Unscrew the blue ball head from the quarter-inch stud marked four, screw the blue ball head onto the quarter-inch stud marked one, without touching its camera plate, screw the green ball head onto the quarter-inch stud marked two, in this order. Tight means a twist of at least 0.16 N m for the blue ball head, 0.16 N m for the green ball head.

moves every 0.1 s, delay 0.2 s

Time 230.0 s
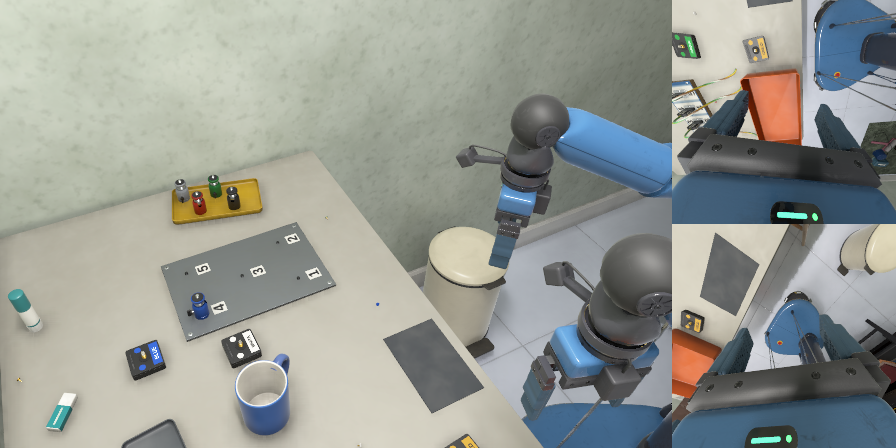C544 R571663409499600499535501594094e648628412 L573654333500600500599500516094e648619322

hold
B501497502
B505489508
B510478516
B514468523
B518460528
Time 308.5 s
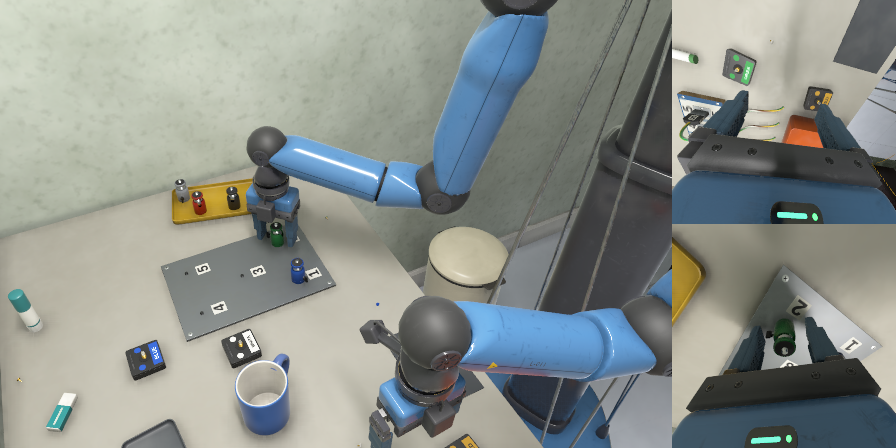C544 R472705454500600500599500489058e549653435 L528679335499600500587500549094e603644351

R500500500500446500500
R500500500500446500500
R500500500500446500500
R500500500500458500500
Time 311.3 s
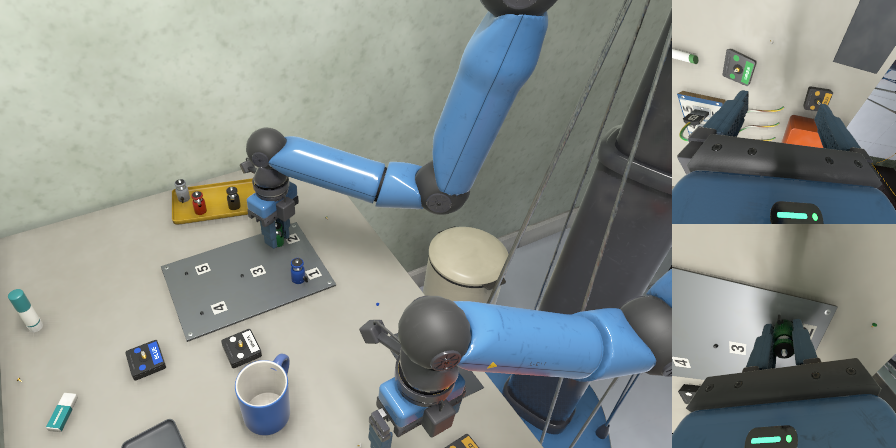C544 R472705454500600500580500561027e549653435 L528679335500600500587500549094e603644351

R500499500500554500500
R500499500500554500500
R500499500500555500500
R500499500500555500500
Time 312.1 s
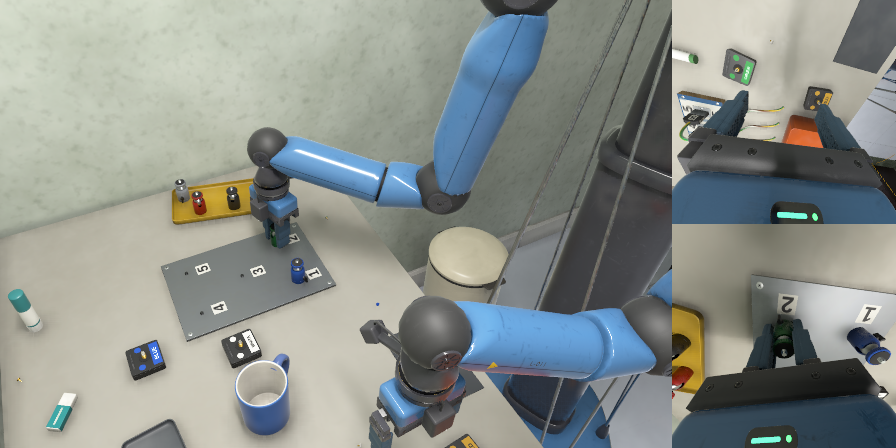C544 R472705454500600500543500410027e549653435 L528679335499600500587500549094e603644351

R499499500500554500500
R499499500500554500500
R499499501500555500500
R499499501500555499500
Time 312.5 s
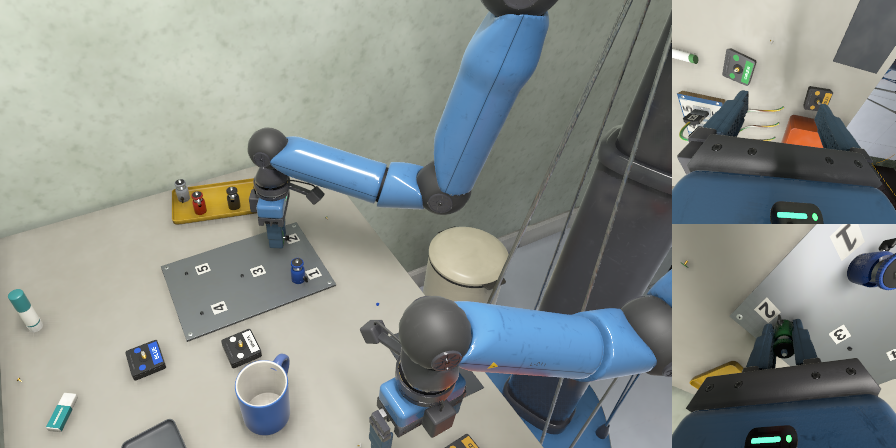C544 R472705454500600500472500404027e549653434 L528679335499600500587500549094e603644351

R499499501500554499500
R499499501500554500500
R499499501500554500500
R499499501500555500500
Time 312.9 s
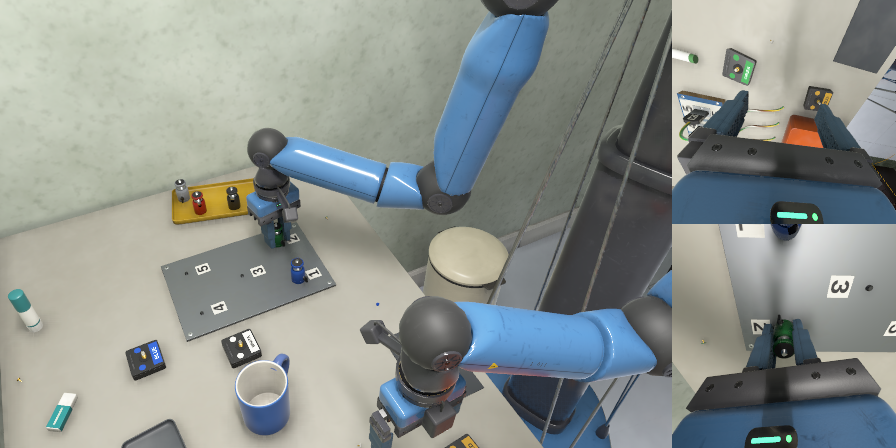C544 R472705454500600500410500457027e549653434 L528679335499600500587500549094e603644351

R500499501500555500500
R500499501500554500500
R500499501500555500500
R500499501500555500500
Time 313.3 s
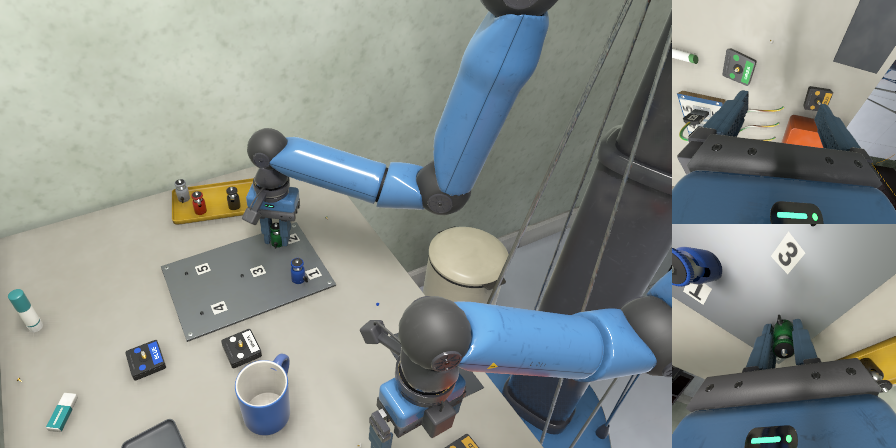C544 R472705454500600500408500538027e549653434 L528679335500600500587500549094e603644351

R500499501500554500500
R500499501500554500500
R500499501500551500531
R500499501500531500500
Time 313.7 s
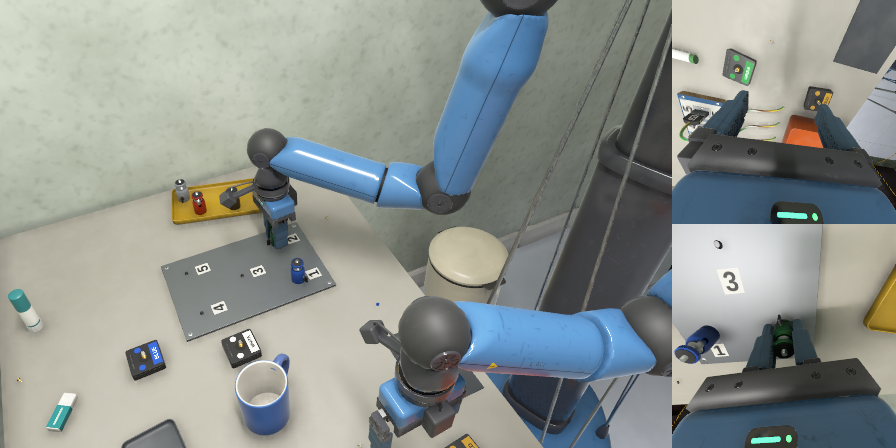C544 R472705454500600500467500594027e549653434 L528679335500600500587500549094e603644351

R500499500500511500500
hold
hold
hold
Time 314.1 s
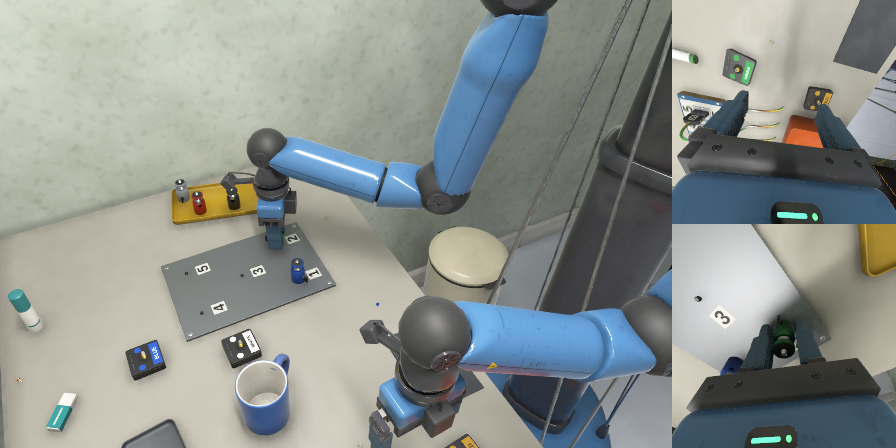C544 R471705454500600500505500600048e549653435 L528679335499600500587500549094e603644351

R501500500500496500500
R501500500500476500500
R500499500500456500500
R500499500500448500500
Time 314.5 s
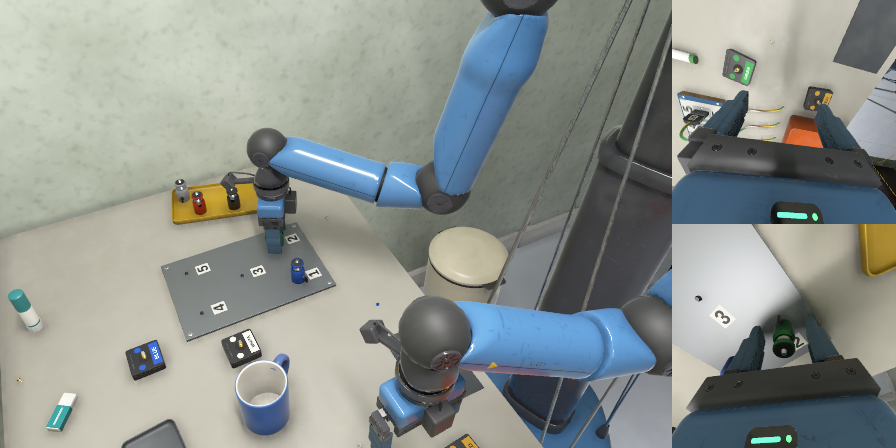C544 R472705454500600500489500599058e549653434 L528679335500600500587500549094e603644351

R500500500500446500500
R500500500500445500500
R500500500500445500500
R500500500500446500500
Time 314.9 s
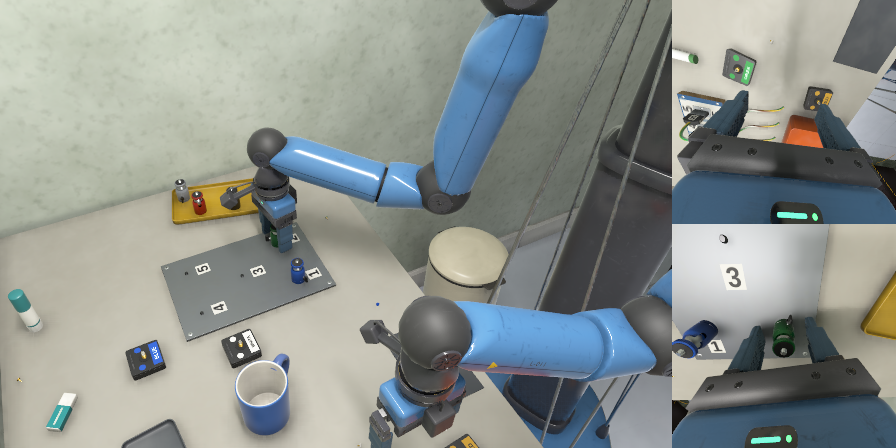C544 R472705454500600500426500568058e549653434 L528679335499600500587500549094e603644351

R501500500500446500500
R501499500500446500500
R500499501500445500500
R500500501500446499500
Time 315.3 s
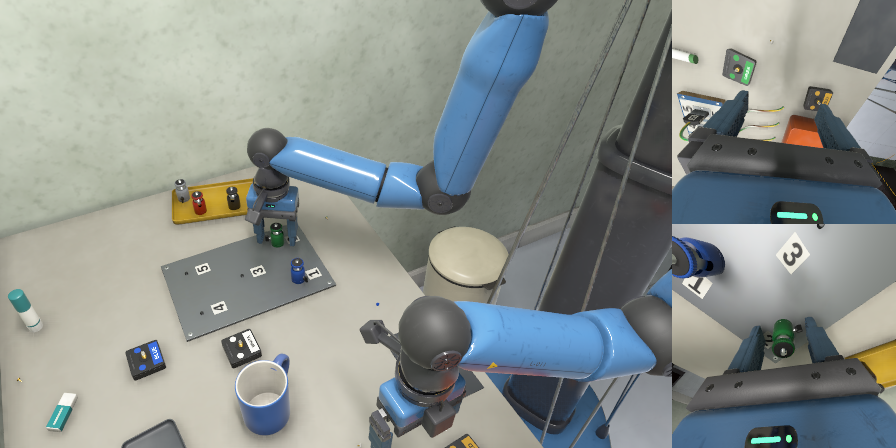C544 R472705454499600500402499480058e549653434 L528679335500600500587500549094e603644351

R500500500500446500500
R500500499500446500500
R500500500500445500500
R500499500500445500500
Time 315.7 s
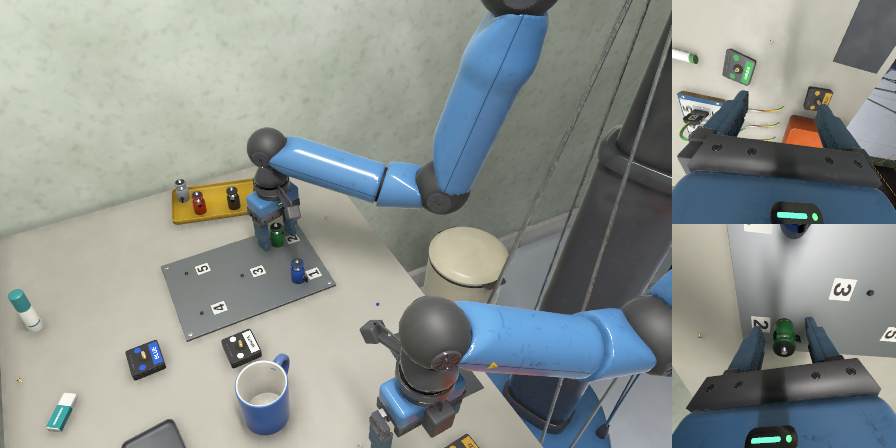C544 R472705454500600500449500414058e549653435 L528679335500600500587500549094e603644351

R500499500500446500500
R500500500500446500500
R500500500500446500500
R500500500500446500500
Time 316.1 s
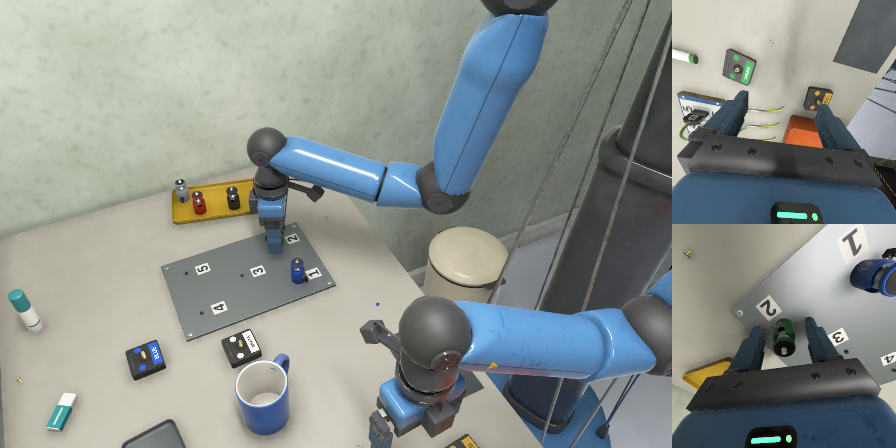C544 R472705454500600500520500402058e549653435 L528679335499600500587500549094e603644351

R500499500500445500500
R500499500500445500500
R500500500500446500500
R501500500500446500500
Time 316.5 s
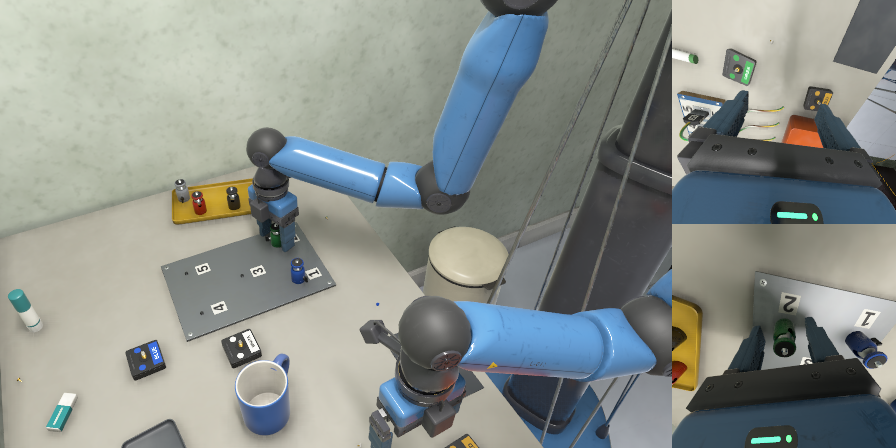C544 R472705454500600500586500450058e549653435 L528679335499600500587500549094e603644351

R501500500500446501500
R500500500500446501500
R500499500500445500500
R500499500500445500500
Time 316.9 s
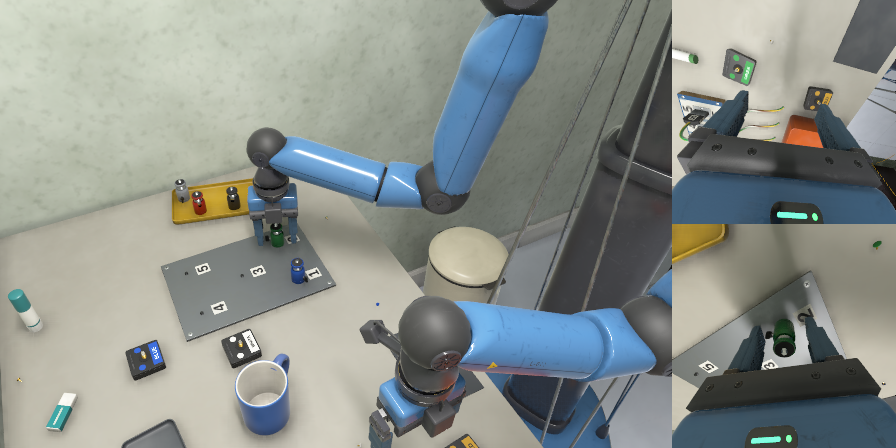C544 R472705454500600500595500530058e549653435 L528679335500600500587500549094e603644351

R500500500500450500500
R500500501500469500500
hold
hold
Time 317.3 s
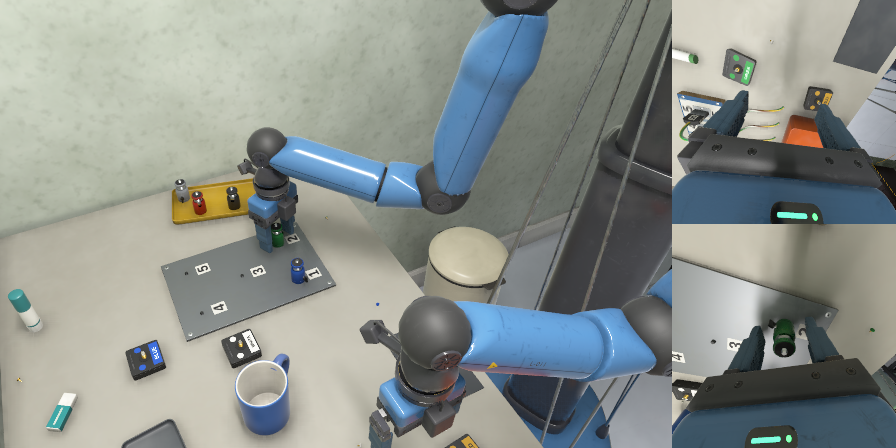C544 R472705454500600500548500588058e549653435 L528679335500600500587500549094e603644351

R500500500500500500460
R500500500500500500460
R500500500500500500460
hold
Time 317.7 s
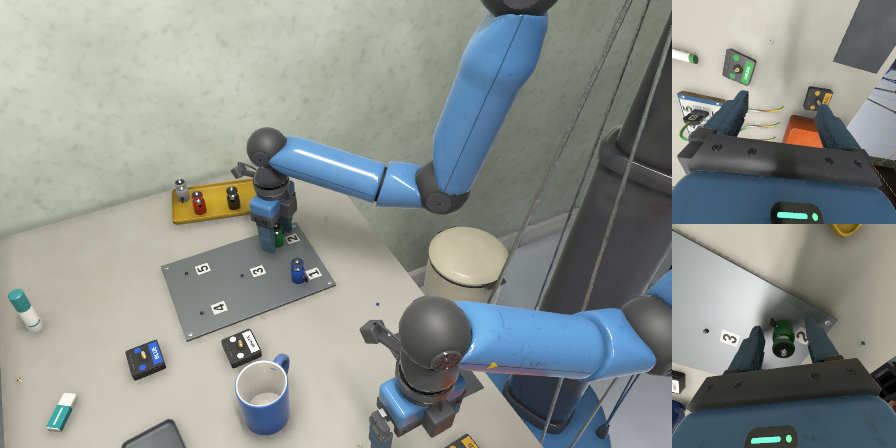C544 R472705455500600500544500590058e549653435 L528679335499600500587500549094e603644351

R500499500500500500460
R500499500500500500470
hold
hold
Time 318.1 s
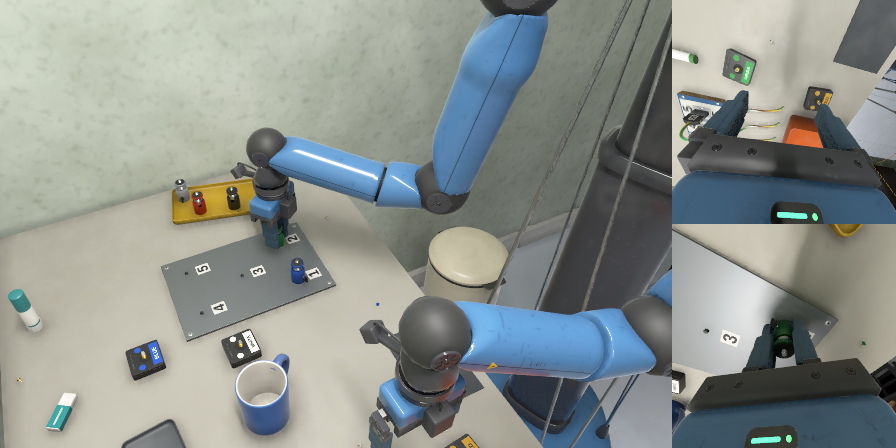C544 R472705454500600500544500590027e549653435 L528679335500600500587500549094e603644351

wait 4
R501499500500524500500
R501499500500547500500
R501499500500553500500
R500499500500554500500
R500499500500554500500
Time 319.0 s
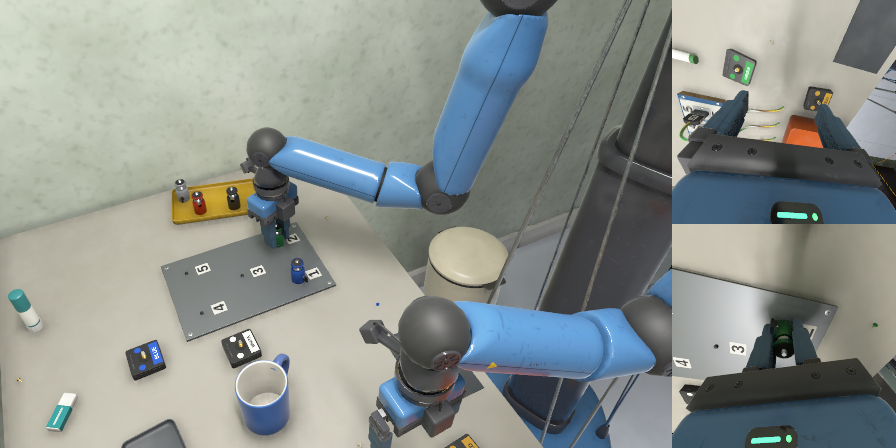C544 R472705455500600500579500561027e549653435 L528679335500600500587500549094e603644351

R500499500500554500500
R500499500500555500500
R500499500500555500500
R500499500500554500500
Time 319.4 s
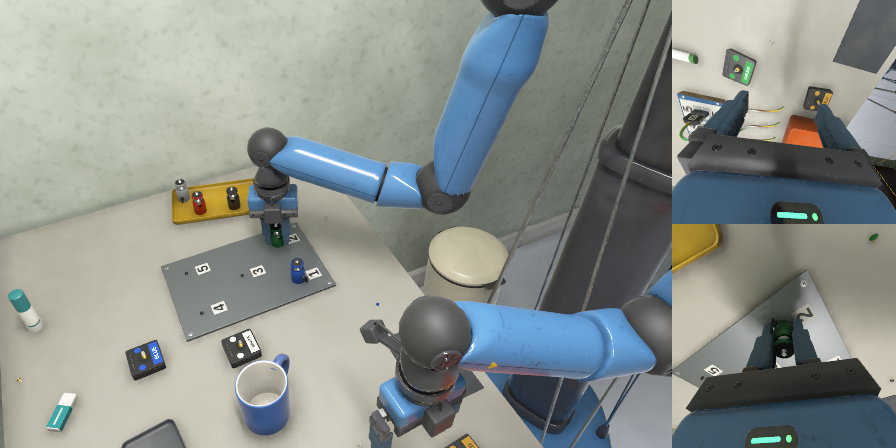C544 R472705455500600500598500482027e549653435 L528679335499600500587500549094e603644351

R499499500500554500500
R499499500500554500500
R499499500500555500500
R499499500500555500500
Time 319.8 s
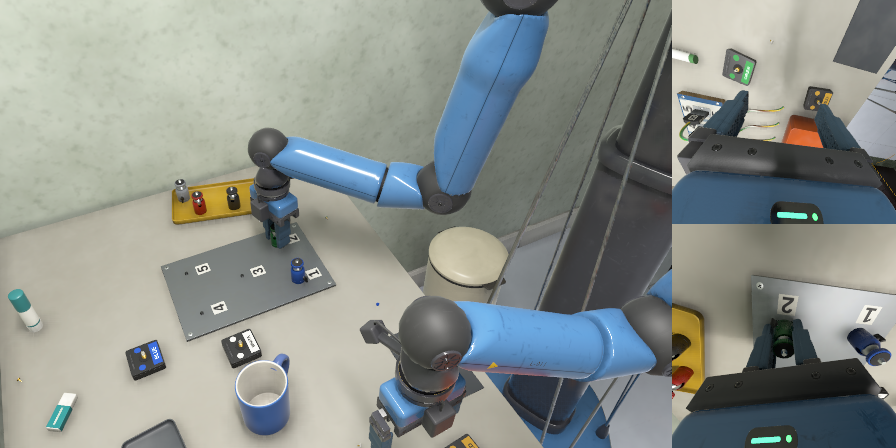C544 R472705454500600500552500415027e549653434 L528679335499600500587500549094e603644351

R499499500500554500500
R499499500500554500500
R499499501500555500500
R499499501500555500500
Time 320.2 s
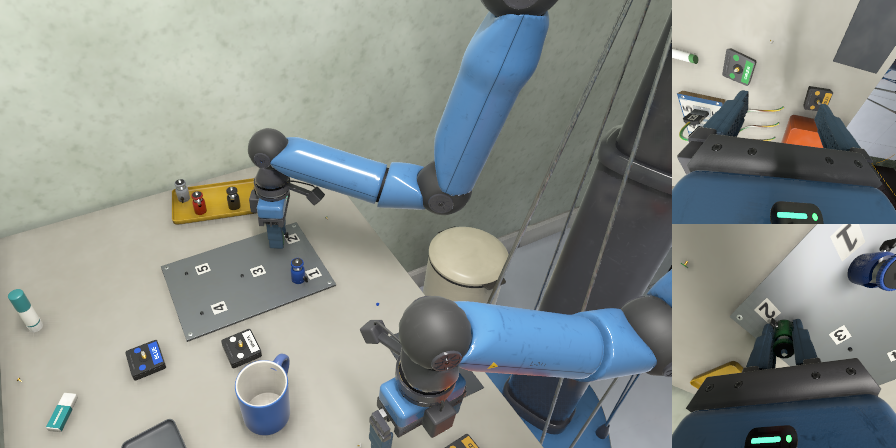C544 R472705454500600500472500404027e549653434 L528679335499600500587500549094e603644351

R499499501500555500500
R499499501500554500500
R499499501500554500500
R499499501500554500500
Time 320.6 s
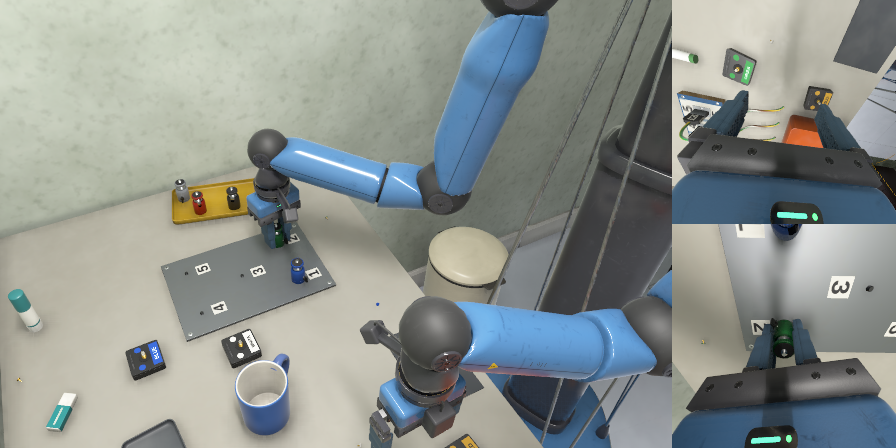C544 R472705454500600500410500457027e549653434 L528679335499600500587500549094e603644351

R499499501500555500500
R500499501500555500500
R500499501500554500500
R500499501500554500500
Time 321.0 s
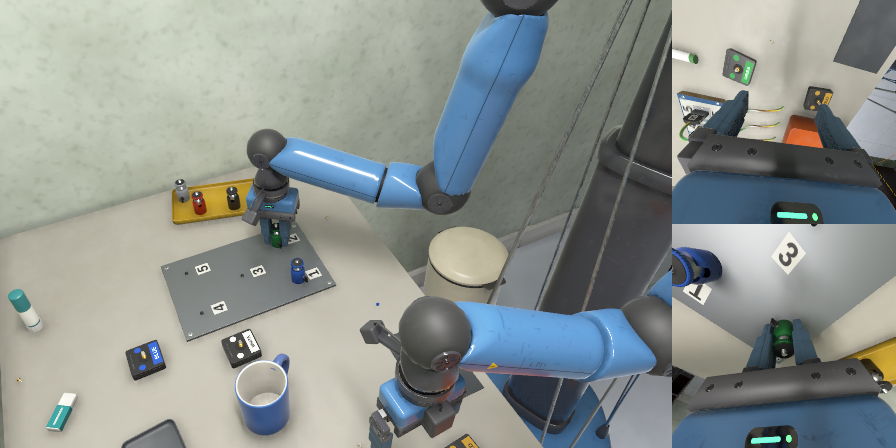C544 R472705454500600500408500538027e549653434 L528679335499600500587500549094e603644351

R500499501500555500500
R500499501500555500500
R501499501500550500531
R501499501500531500500
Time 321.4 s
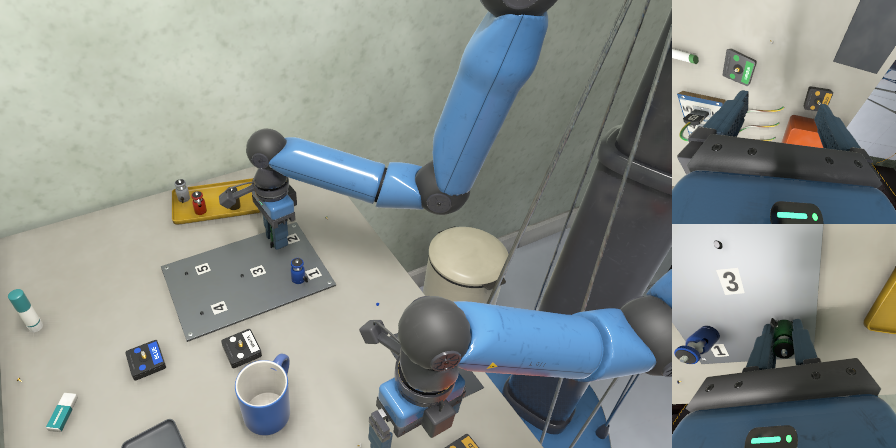C544 R471705454500600500467500594027e549653435 L528679335500600500587500549094e603644351

R501499501500511500500
hold
hold
R500500500
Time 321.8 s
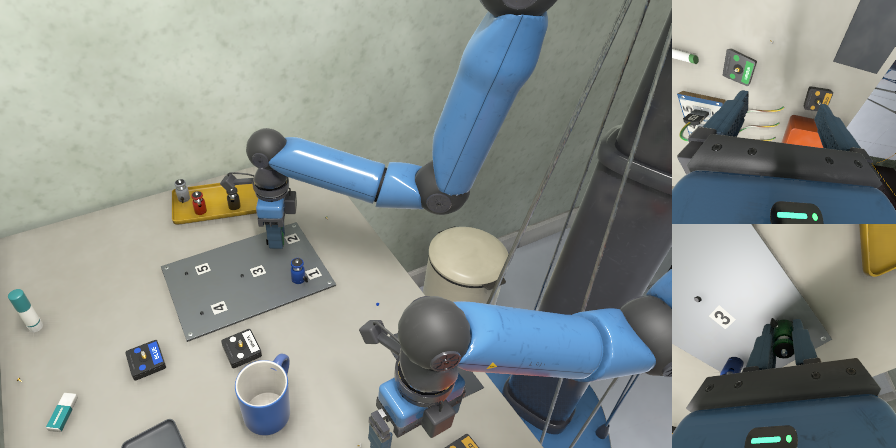C544 R472705455500600500505500600039e549653435 L528679335500600500587500549094e602644351

hold
hold
R500500499500496500500
R501500500500478500500
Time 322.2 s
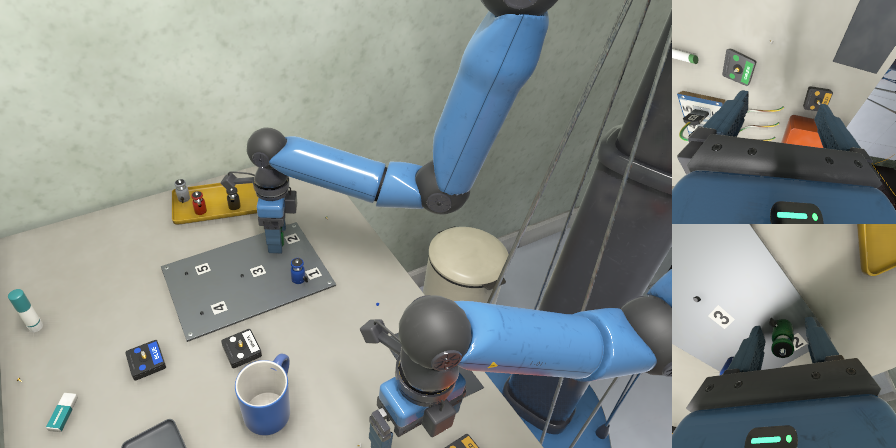C544 R472705455500600500505500600058e549653435 L528679335499600500587500549094e603644351

R501500500500458500500
R500499500500450500500
R500499500500449500500
R500500500500448500500
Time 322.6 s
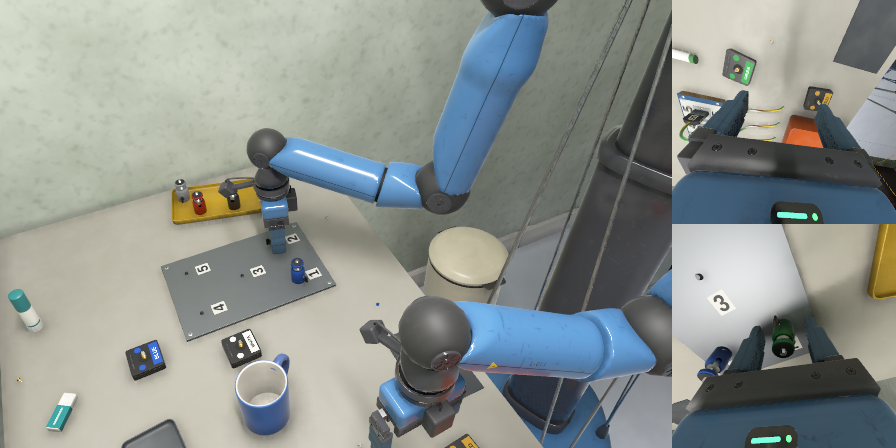C544 R472705454500600500462500592058e549653435 L528679335499600500587500549094e603644351

R500500500500448500500
R500500500499449500500
R500500500499449500500
R500499500500448500500
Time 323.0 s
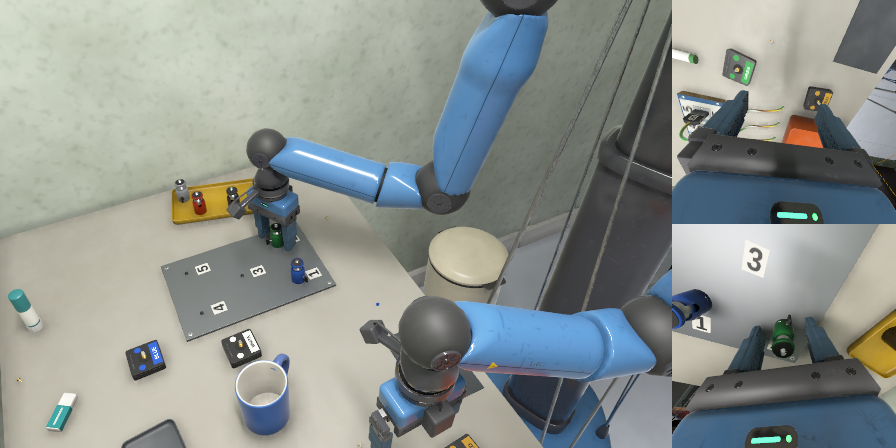C544 R472705454500600500407500538058e549653435 L528679335500600500587500549094e603644351

R500499500500448500500
R501500500500448500500
R501500500500449500500
R500500500500449500500
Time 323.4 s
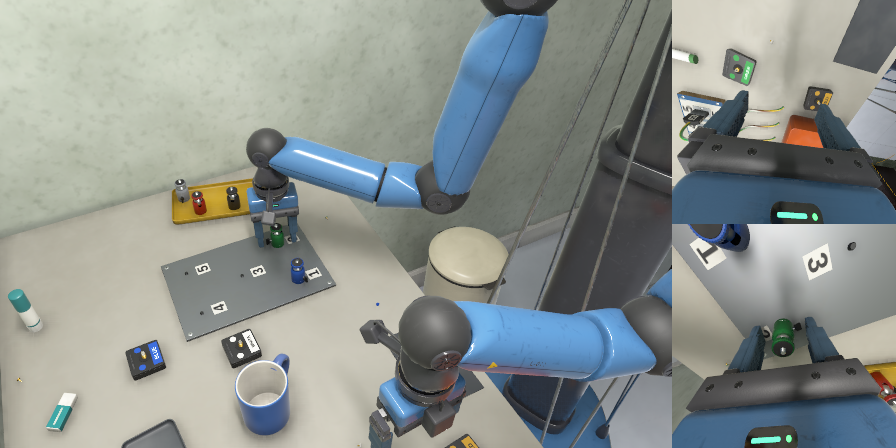C544 R472705454500600500408500460058e549653435 L528679335499600500587500549094e603644351

R500500500500448500500
R500499500500448500500
R500499500500449500500
R500500500500449500500
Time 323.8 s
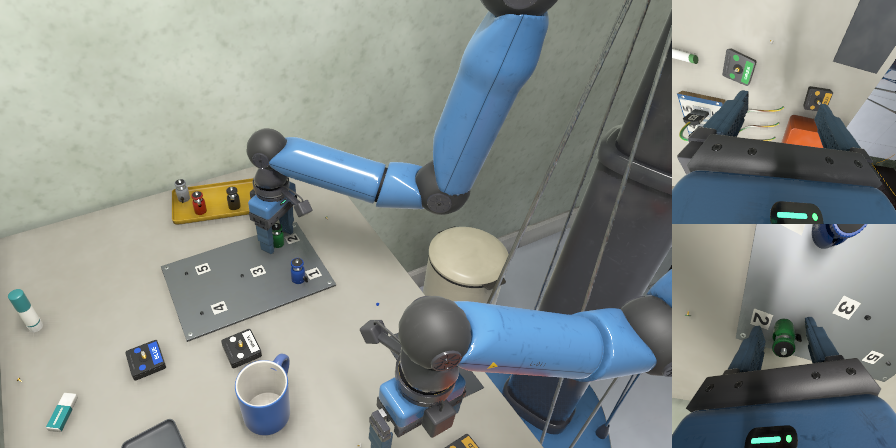C544 R472705454500600500465500406058e549653435 L528679335499600500587500549094e603644351

R500500500500448500500
R500500500500448500500
R500500500500452500500
R500500500500471500500
